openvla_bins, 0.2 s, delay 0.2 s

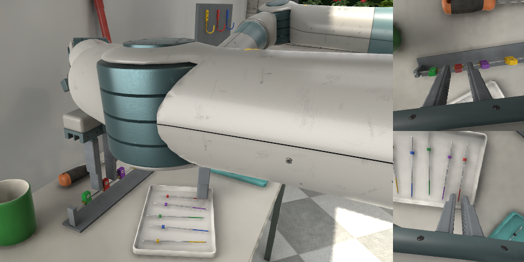R 14 135 670, -5 91 41, 3 -41 91, 13. L -200 103 641, -4 91 41, 44 -35 83, 34. Camera 426, 5 -91 -41

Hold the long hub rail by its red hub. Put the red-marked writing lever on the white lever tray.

129 108 118 128 128 128 51 129 106 118 128 128 128 68
